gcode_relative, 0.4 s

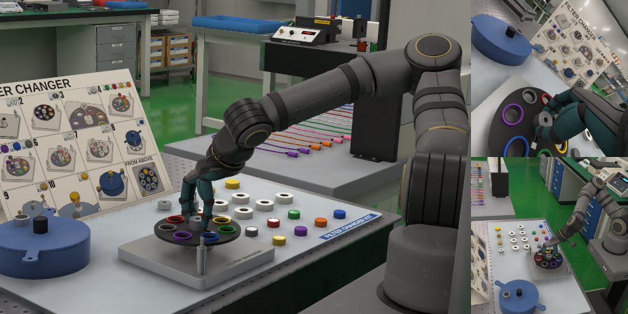R 478 30 85, 0 2 -100, 97 -23 -1, 22, tips 13 20 104, 20 56 105, 5 55 105. Base. Camera -357 995 537, 60 -76 -26, -78 -63 4

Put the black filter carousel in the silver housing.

G91 G1 X0.2 Y0.2 Z-14.6 A0.0 B0.0 C0.0 S7.4
